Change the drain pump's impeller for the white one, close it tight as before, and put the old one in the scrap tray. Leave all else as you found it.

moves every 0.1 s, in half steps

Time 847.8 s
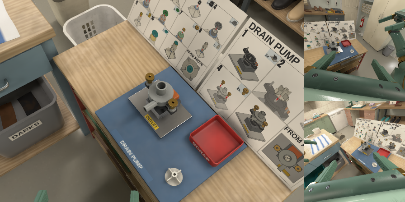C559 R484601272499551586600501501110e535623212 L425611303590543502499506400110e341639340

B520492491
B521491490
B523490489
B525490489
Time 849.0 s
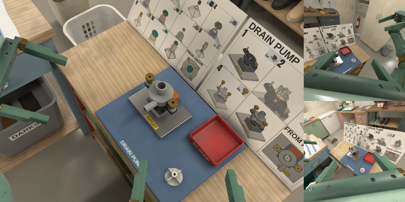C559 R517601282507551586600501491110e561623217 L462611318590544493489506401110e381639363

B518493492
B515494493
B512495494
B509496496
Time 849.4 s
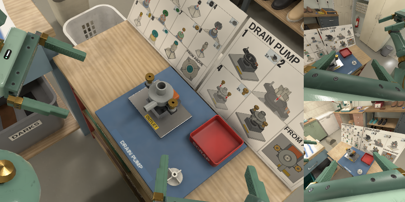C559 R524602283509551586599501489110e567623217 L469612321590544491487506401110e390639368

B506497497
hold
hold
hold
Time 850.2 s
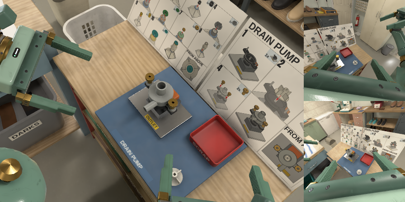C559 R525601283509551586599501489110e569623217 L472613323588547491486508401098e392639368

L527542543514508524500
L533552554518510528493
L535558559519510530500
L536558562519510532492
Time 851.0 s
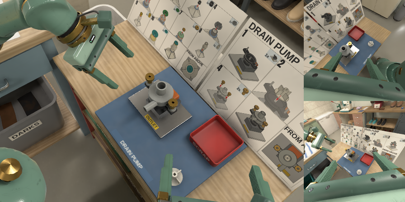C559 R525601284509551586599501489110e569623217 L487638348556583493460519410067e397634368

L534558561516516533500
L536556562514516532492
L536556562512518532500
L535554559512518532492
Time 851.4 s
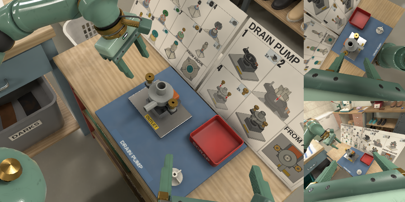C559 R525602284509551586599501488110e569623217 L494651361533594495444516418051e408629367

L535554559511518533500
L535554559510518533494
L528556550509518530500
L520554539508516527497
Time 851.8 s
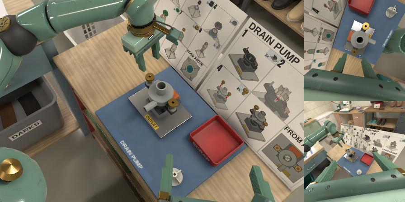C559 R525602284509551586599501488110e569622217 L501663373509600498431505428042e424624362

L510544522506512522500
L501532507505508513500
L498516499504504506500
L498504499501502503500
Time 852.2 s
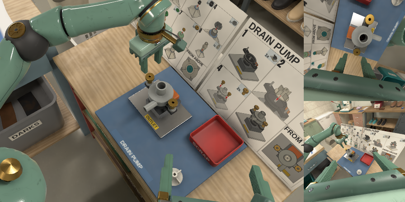C559 R525601284509551586599501489110e569623217 L501669375500600500427500432042e431625359

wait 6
L499498497
hold
hold
hold
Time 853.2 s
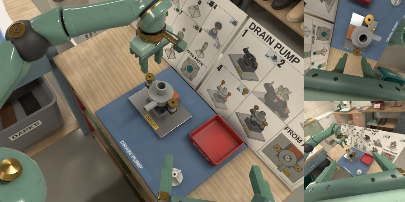C559 R525601284509551586599501489110e569623217 L501669375500600500427500432042e431625358

L495512491500500500494
L494526484
L494540489
L498546495
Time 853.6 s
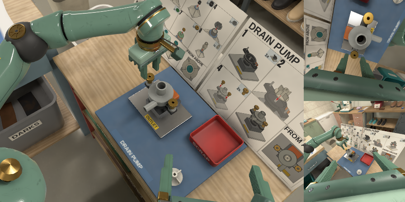C559 R525601284509551586599501489110e569623217 L501676373500600500427500432036e429628360

L498540499
L500528500e500526504
L499514497
L499504497
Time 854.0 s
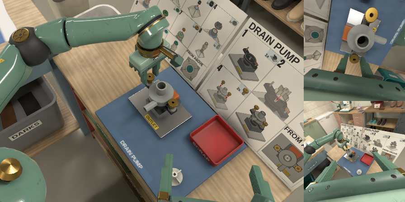C559 R525601284509551586599501489110e569623217 L501681373500600500427500432036e429633361

hold
L500498500500500500464
hold
hold
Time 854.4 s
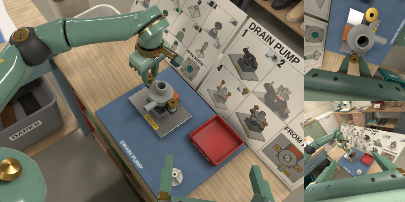C559 R525601284509551586599501489110e569623217 L501681373500600500427500432027e429633361

hold
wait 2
L498498499500456500500
L498498499500410500500
L498498499500394500500
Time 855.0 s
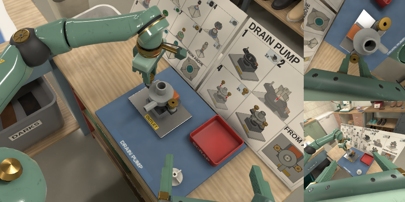C559 R525602284509551586599501489110e569623217 L501681373500600500461500408027e429634361

L498498499500394500500
L498498499499394502500
L498498499497392501500e504520500
L498498499497392501500
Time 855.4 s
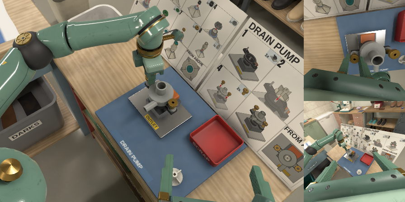C559 R525602284509551586599501489110e569623217 L501681373500600500539500408027e429637361

L498500499498392499500
L497500501498394499500
L497500501497394501500
L497500501497392501500e503506499
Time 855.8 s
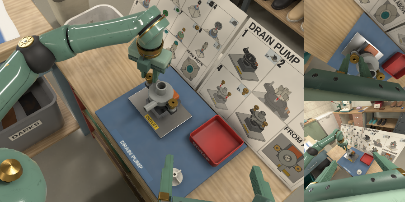C559 R525602283509551586599501489110e569623217 L501681373500600500593500464027e430640361

L497500501500392500500
L497500501500394500500e499498502
L497500501499394502500
L497500501497394501500e500496500
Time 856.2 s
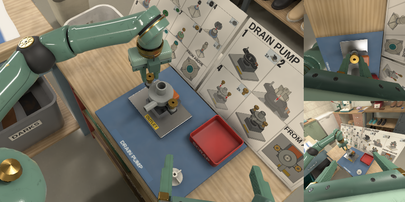C559 R525602283509551586599501489110e569623217 L501681373500600500591500541027e430641361

L497500501497392501500
L497500501499392502500e500496500
L497500501499394502500
L496500500498394504500e500498500
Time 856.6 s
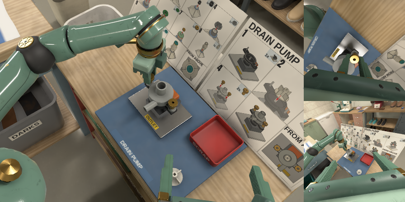C559 R525602283509551586599501489110e569623217 L501681373501600501534499594027e430641361

L496500500498392504500
L496500500497392501500e500498500
L496500500497400501500
L496500500497438501500
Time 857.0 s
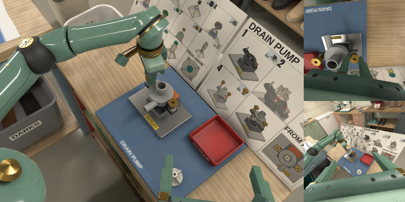C559 R525601283509551586599501489110e569622217 L501681373500600501462499592027e430641361

L496500500497478501500
hold
hold
L496500500499500502515
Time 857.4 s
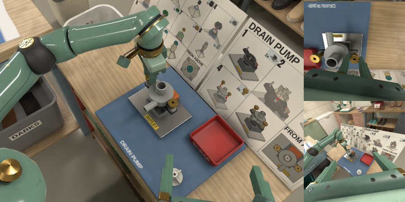C559 R525602283509551586599501489110e569623217 L501681373500600500458500591029e430641361

L496500500499500502509
L498498499
hold
L501498498500526500500
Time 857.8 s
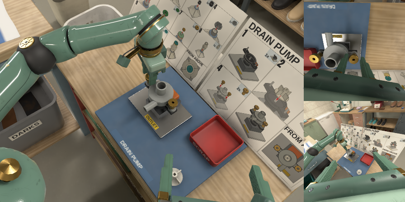C559 R525602284509551586599501489110e569623217 L500681373500600500459500591036e430641361

L501498498501570498500
L499498497501600498500
L498498499501610498500
L500498500501612498500
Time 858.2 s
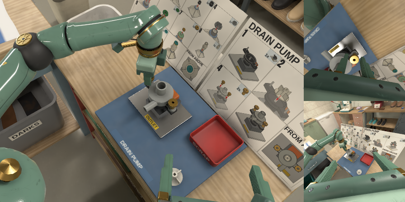C559 R525601284509551586599501489110e569623217 L501681373500600500531500595036e429638361

L500498500501612498500
L501498498501612498500
L499498497502610501500
L498498499503610499500
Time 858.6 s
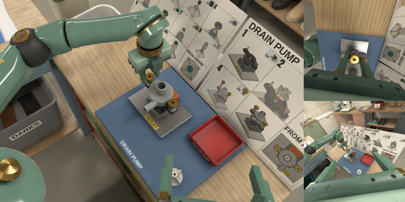C559 R525602284509551586599501489110e569623217 L501681373500600500591500541036e429634361

L500498500501612498500
L500498500501612498500
L501498498501612498500
L501498498503612499500
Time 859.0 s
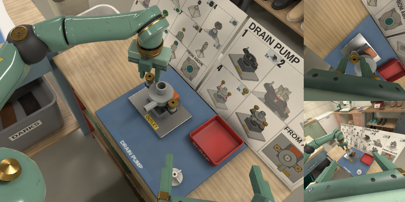C559 R525602284509551586599501489110e569623217 L501681373500600500591500459036e429631361

L500498500503612499500e498494499
L498498499500610500500
L498500499500610500500
L501498498501612498500
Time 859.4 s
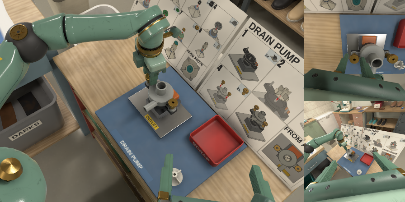C559 R525601284509551586599501489110e569623217 L501681373500600500532500405036e429628360

L501498498501612498500
L500498500501612498500
L498498499501612498500
L498498499501612498500
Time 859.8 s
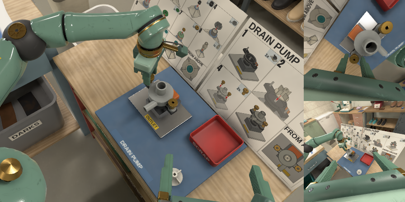C559 R525602284509551586599501489110e569623217 L501681373500600500450500413036e429626360

L500498500503610499500
L500498500503610499500
L501498498501612498500
L498500499500612500500
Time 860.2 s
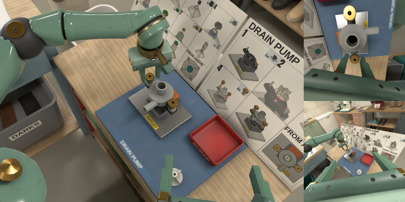C559 R525601284509551586599501489110e569623217 L501681373500600500402500478036e429624359

L498498499500612500500
L500498500503586499500
L501498498501542498500
hold
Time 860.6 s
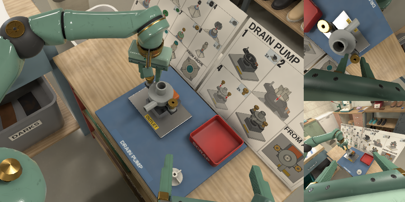C559 R525601284509551586599501489110e569623217 L501681373501600500404501528036e429623359

hold
L498498499500500500464
hold
L501498498500500500500
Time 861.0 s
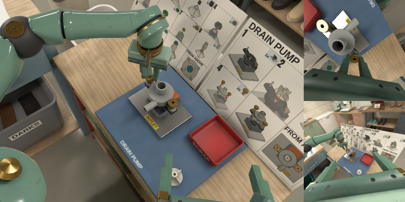C559 R525601284509551586599501489110e569623217 L501681373500600500404500528026e429623359

hold
L501498498500474500500
L501498498499430502500
L501498498499400502500
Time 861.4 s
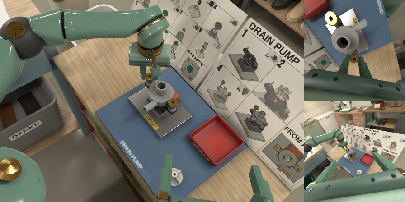C559 R525601284509551586599501489110e569623217 L500681373499600500400499495026e429623359

L502498496500390500500
L502498496500386500500e496516505
L502498496498386499500
L501498498498386499500
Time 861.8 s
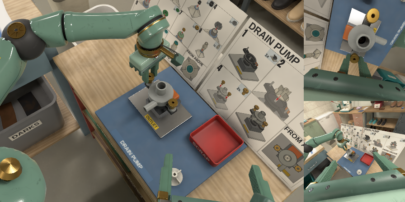C559 R525601284509551586599501489110e569623217 L500681373500600500437500422025e429625360

L501498498498388499500
L503498499498388499500
L503498499498386499500
L503498499498386499500
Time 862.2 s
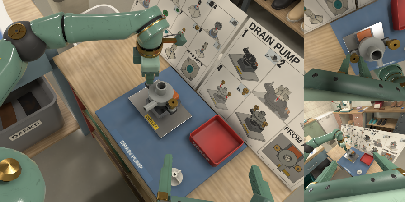C559 R525601284509551586599501489110e569623217 L500681373500600501515501401025e429627360

L503498499498388499500
L503498499498388499500
L503500499498386499500
L502500501498386499500
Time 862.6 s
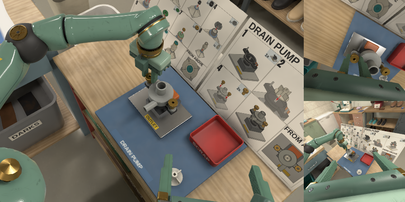C559 R525601283509551586599501489110e569623217 L501681373499600501583501445025e429629360

L500500500498386499500
L500500500498388499500
L500500500498388499500e501522503
L500500500498388499500
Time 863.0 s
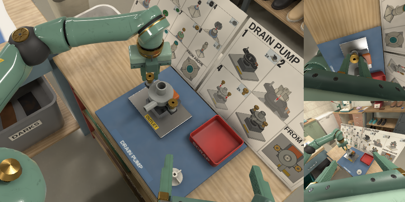C559 R525601284509551586599501489110e569623217 L501680373500600501597500525025e429632361

L500500500498388499500
L500500500497388501500
L500500500497388501500
L498500499497388501500
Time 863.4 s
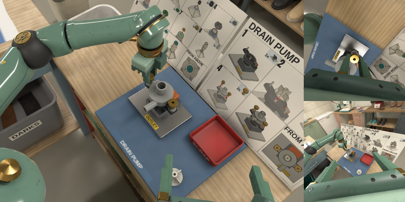C559 R525602283509551586599501489110e569623217 L501680373500600501546499589025e430636361

L498500499497388501500
L498500499497388501500
L498500499497388501500
L498500499497414501500
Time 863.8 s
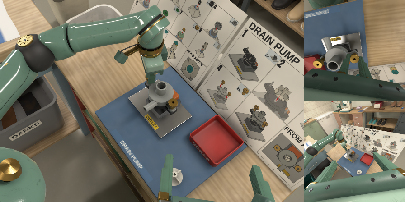C559 R525602284509551586599501489110e569623217 L501680373500600501467499594025e430639361

L498500499498458499500
hold
hold
L498500499498500499514
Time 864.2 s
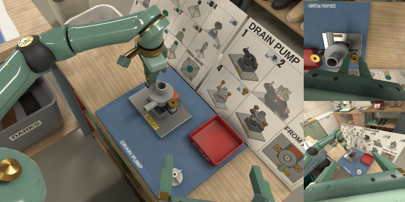C559 R525602284509551586599501489110e569623217 L501680373500600501457499591025e430639361

L498500499498500499511
hold
hold
L499498497500508500500
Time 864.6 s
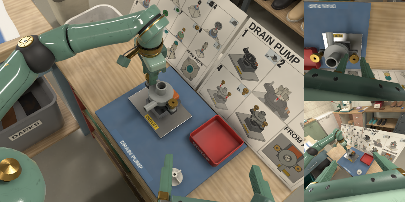C559 R525602284509551586599501489110e569623217 L501680373500600500458500591036e430640361

L498498499500546500500e500500500
L500498500500588500500
L501500498501608498500
L501498498503612499500
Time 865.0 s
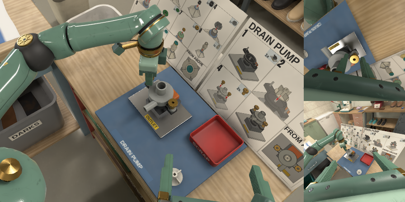C559 R525602284509551586599501489110e569623217 L501681373500600500520500598036e430638361

L498498499503612499500
L500498500501612498500
L500498500501612498500
L500498500501612498500
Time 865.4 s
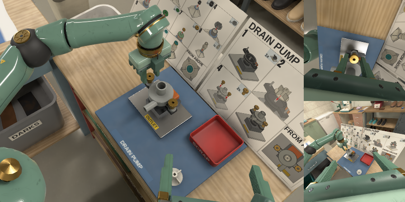C559 R525602284509551586599501489110e569623217 L501680373500600500587500550036e429634361

L498498499501612498500
L498498499503612499500
L499498497503610499500
L501498498500612500500
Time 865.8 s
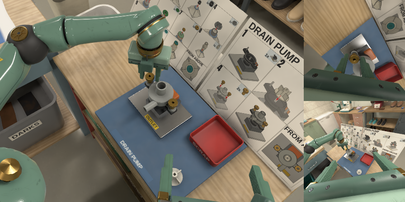C559 R525601284509551586599501489110e569623217 L501681373500600500595500470036e429631361

L501496498500612500500
L500498500501612498500
L498498499501612498500
L498498499501612498500
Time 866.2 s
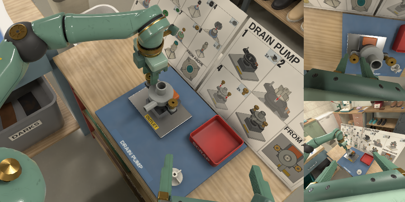C559 R525601284509551586599501489110e569623217 L501680373500600500541500409036e429628360

L501498498501610498500
L500498500503610499500
L500498500503612499500
L500498500501612498500
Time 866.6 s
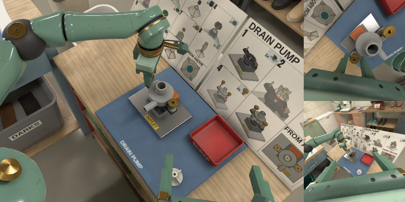C559 R525601284509551586599501489110e569623217 L501680373500600500460500408036e429625360

L498498499501612498500e499500502
L498498499501612498500
L499500497500612500500
L500498500502612501500
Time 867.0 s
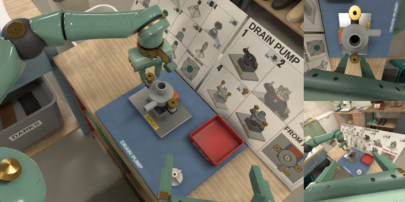C559 R525601284509551586599501489110e569623217 L501680373500600500405500468036e429624359

L500498500503612499500
L501498498501602498500
L498498499500564500500
L498500499500524500500
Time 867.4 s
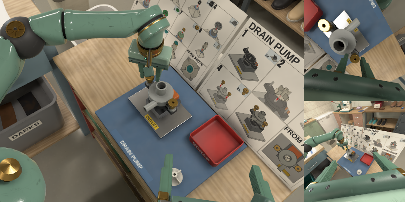C559 R525601284509551586599501489110e569623217 L501680373500600500404500527036e429623359

hold
L501498498500500500464
hold
L498498499
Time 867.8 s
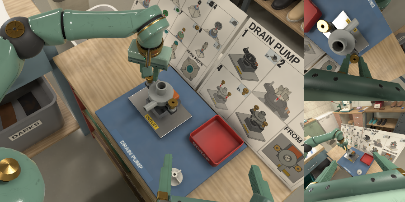C559 R525601284509551586599501489110e569623217 L501680373500600500404500528025e429623359

hold
L501498498500492500500
L501498498500452500500
L501498498500412500500
